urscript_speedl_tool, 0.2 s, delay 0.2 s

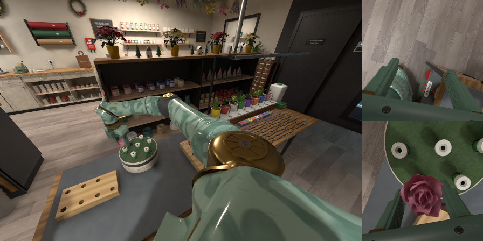R -314 452 485, 3 99 10, 93 1 -36, 52. L -398 285 -189, -29 94 -20, -56 0 83, 71. Base. Head -66 32. Camera 617, 0 54 84, 100 0 0

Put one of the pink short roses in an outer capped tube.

speedl(in_tool([0.000, 0.000, 0.000, 0.00, 0.00, 0.00]), a=5) # right
rq_move(104) # right
speedl(in_tool([0.000, 0.000, 0.000, 0.00, 0.00, 0.00]), a=5) # left
rq_move(91) # left
set_base([0.000, 0.000, 0.00])
set_head([0.00, 0.00])
